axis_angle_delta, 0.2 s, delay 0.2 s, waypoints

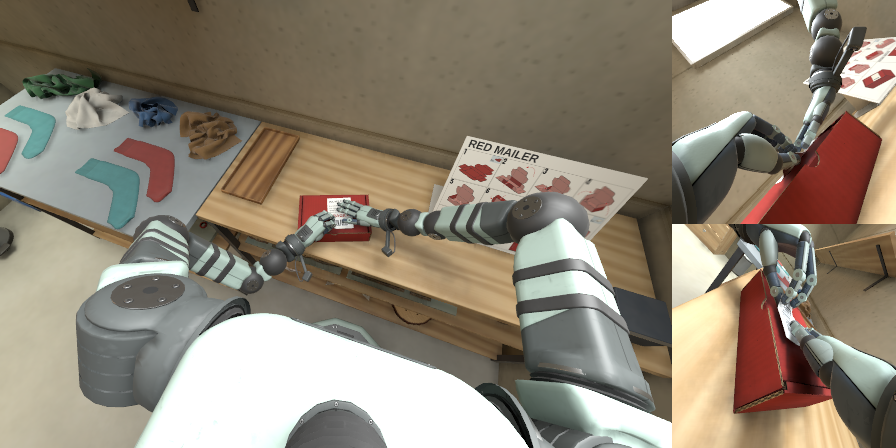R 480 57 809, 7 23 -97, 28 93 24, 28, tips 47 87 62, 22 123 78, 4 132 81, -16 124 79. L 431 130 865, 71 -42 -57, -50 28 -82, 0, tips 12 -30 105, 17 -37 101, 3 -47 105, -10 -48 102. Base. Head 18 62. Camera 113 19 1512, 44 14 -89, 30 -95 0

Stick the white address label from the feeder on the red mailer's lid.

right position: -0.2 -0.1 -0.8; rotation: -0.94 0.34 0.06 1.7; gripper: 2.5; thumb: 0.0 -0.1 0.1; index: 0.0 -0.2 0.3; middle: 0.0 -0.4 0.6; ring: 0.0 -0.3 0.3
left position: 0.1 0.0 0.0; rotation: -0.13 -0.05 -0.99 0.5; gripper: 0.1; thumb: 0.2 -0.9 -0.2; index: -0.1 0.8 -0.4; middle: 0.0 0.0 0.1; ring: 0.0 0.0 0.0
base: 0.0 0.0 0.0
head: 0.2 0.0
